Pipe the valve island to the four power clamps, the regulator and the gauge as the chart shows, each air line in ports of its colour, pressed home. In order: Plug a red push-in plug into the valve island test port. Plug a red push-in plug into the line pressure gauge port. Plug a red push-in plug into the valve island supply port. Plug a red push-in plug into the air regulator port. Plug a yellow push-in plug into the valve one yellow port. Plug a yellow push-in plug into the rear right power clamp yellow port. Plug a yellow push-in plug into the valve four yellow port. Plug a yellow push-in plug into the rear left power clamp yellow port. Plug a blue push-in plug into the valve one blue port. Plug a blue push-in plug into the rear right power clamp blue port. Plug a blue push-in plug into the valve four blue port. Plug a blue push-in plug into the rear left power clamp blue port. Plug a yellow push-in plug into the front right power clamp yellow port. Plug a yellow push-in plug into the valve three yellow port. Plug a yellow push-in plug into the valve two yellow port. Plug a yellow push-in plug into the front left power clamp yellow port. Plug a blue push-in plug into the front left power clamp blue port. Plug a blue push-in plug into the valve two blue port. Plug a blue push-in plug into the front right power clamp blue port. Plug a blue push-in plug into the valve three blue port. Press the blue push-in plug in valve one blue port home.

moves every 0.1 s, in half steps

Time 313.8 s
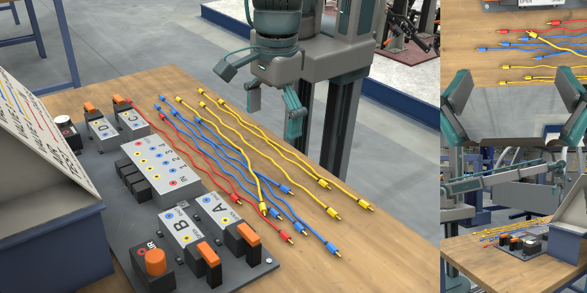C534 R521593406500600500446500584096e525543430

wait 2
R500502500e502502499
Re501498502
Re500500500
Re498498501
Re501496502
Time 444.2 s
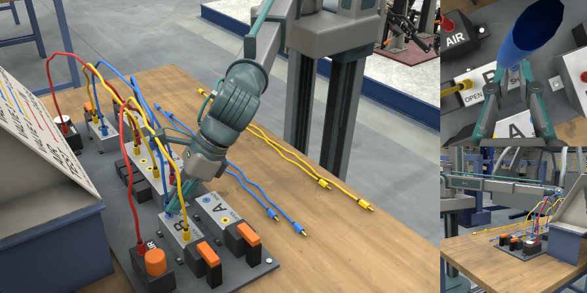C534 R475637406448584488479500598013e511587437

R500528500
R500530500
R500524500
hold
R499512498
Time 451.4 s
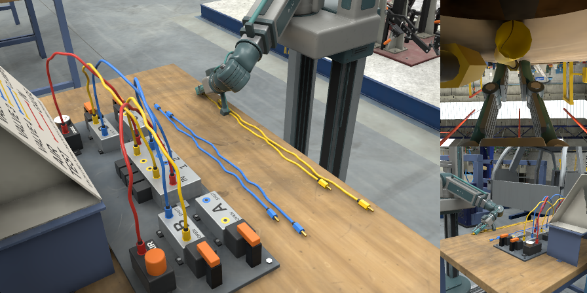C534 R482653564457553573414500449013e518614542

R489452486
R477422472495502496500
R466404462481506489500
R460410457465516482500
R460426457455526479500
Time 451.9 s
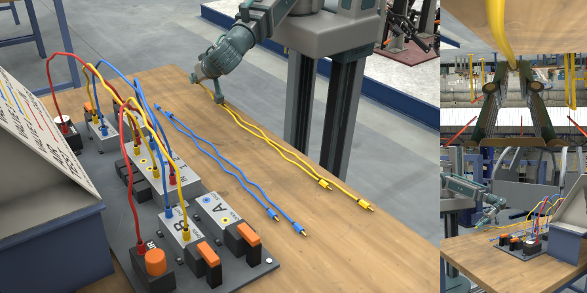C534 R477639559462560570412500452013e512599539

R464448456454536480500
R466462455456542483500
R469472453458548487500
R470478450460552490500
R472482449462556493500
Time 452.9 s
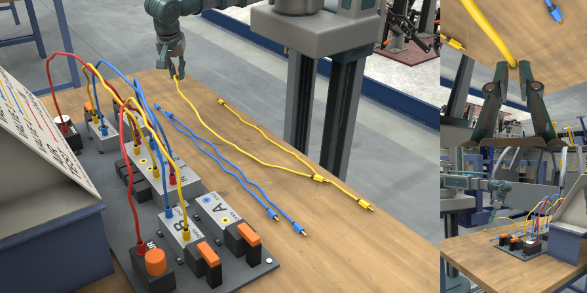C534 R466628540505594535401500516013e479574538

R477484450464558511500
R477484450465556513500
R477484450468556516500
R479484449470556520500
R479484447469556522500
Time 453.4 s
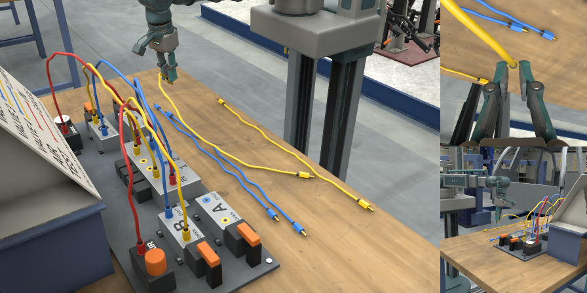C534 R461625530506599510415500553013e476569542

R481486445470556524500
R479486447474556526500
R479488447475556528500
R474490450479556530500
R468496451480556532500
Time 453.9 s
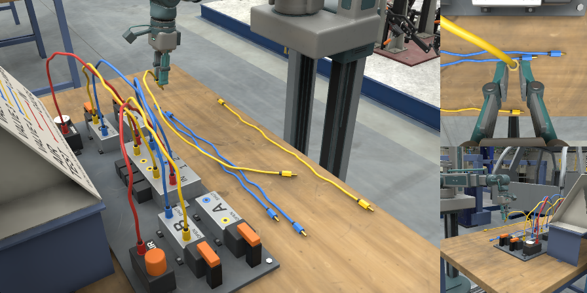C534 R456622518485599491446500584013e482568541

R454508458482556535500
R438520464485556536500
R420536473487554539500
R407546482490552540500
R413554487494542535500
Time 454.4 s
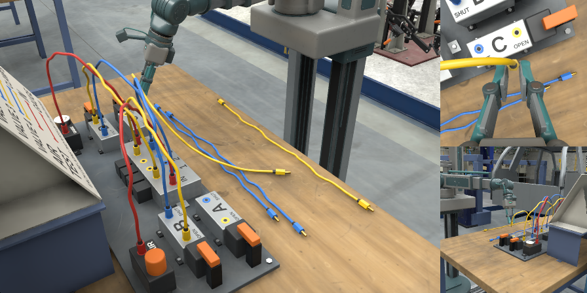C534 R445625511460591492479500598013e484575534

R429554494496530527500
R456540495
R478522500
R493508500501502504500
hold
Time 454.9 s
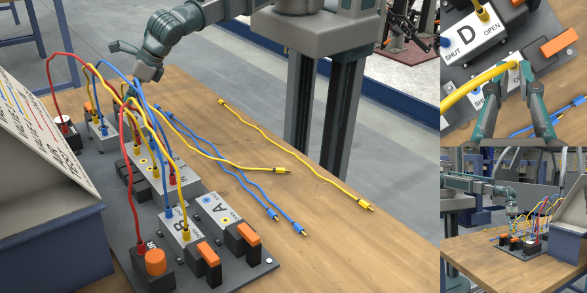C534 R434634510446584497496500600013e481584530

hold
hold
hold
hold
R498506501499500498500
R498512501
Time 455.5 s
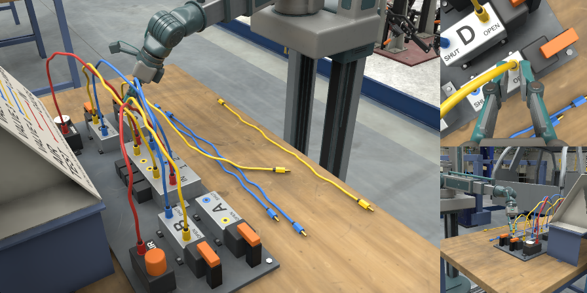C534 R434634510446584498496500600013e481584530

R498518501
R500518500
R500520500
R500522500
R500528500
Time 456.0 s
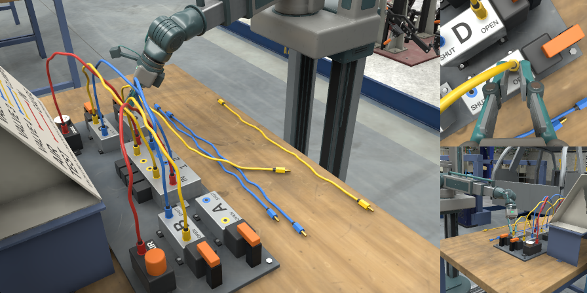C534 R434638510446584497496501600013e481587530

R500530500
hold
hold
R500504500
R500498500
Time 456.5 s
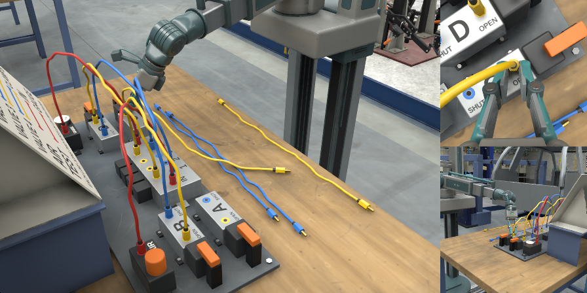C534 R434640510445584497496501600013e481589530

hold
R500496500
hold
hold
R500498500502500499510
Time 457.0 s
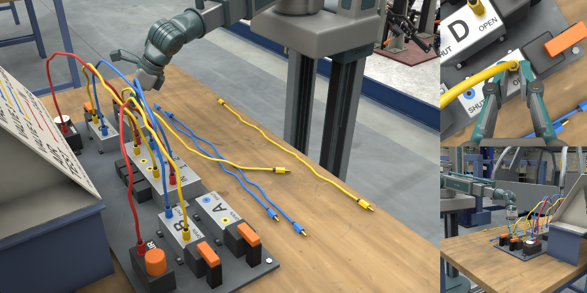C534 R434639510447585497496500600013e481589530

R500498500500500500506
hold
hold
R511494502501500497500
R530484502501500494500
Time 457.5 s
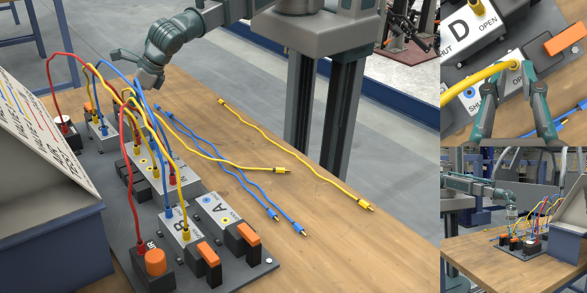C534 R435639510447585498496500600020e481588530

R552472502500500486500
R566466502501500473500
R567464504502500458505
R563466502503500446500
R559470502503500436500
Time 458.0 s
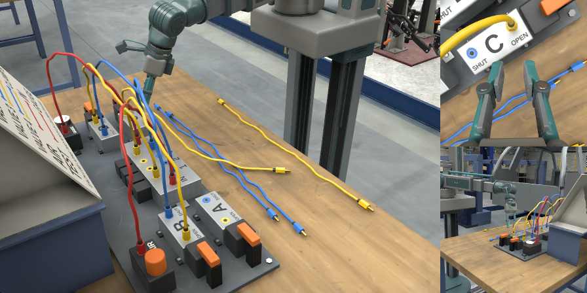C534 R447632511469595499496500600024e482579530

R555472500503500431500
R562472493503500431500
R577474476502502434500
R597474451501504442500
R614480426499506455500
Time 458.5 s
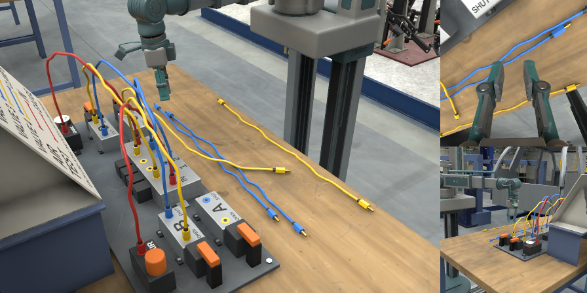C534 R462627506512599500497500600025e472571526

R626484408500508467500
R631486398501510476500
R632490395500510478500
R632498395500510481500
R632508395499510479500
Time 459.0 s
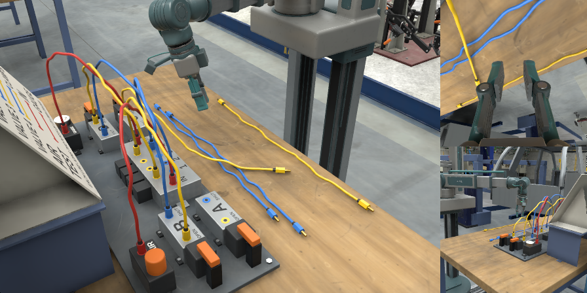C534 R486625488527596499503500600024e485571509

R632520395499510479500
R630534396499510479500
R627550398499510479500
R619560404498510482500
R610562412497508485500
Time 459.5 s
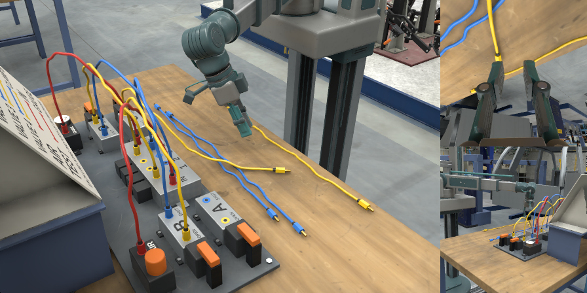C534 R514633466540591496510499599025e500579492

R585550433498506489500
R552532459
hold
hold
hold
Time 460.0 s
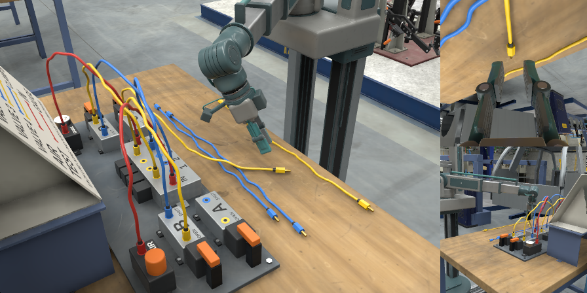C534 R523638459543590495512500599025e507585485

hold
R508512497497502485497
R514522496495502470500
R522534493494504454500
R523538492491504446500
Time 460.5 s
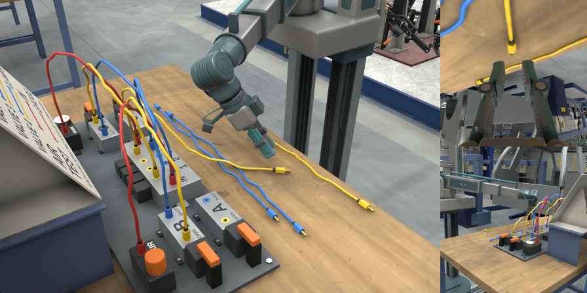C534 R525642459558581492513500599022e504591485

R528544491490504440500
R528546491488504438500
R522548493492504448500
R514546496494502461500
R508536497497502478500
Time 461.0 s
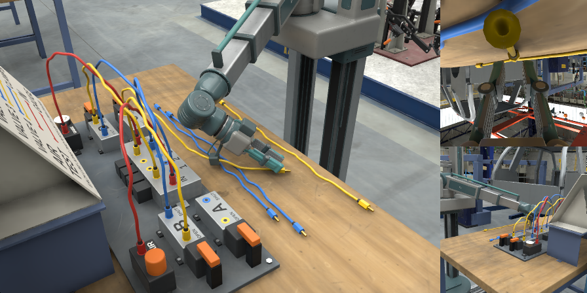C534 R530651457582555487516500599022e495612486

R503524501498500489478
hold
hold
hold
hold
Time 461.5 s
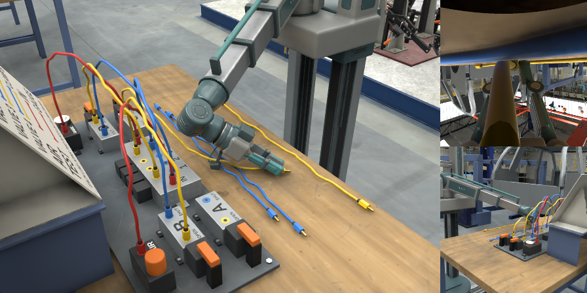C534 R530653457584553486516500599013e493617486

hold
hold
hold
hold
R489470498502500506500
R476440499503500515500
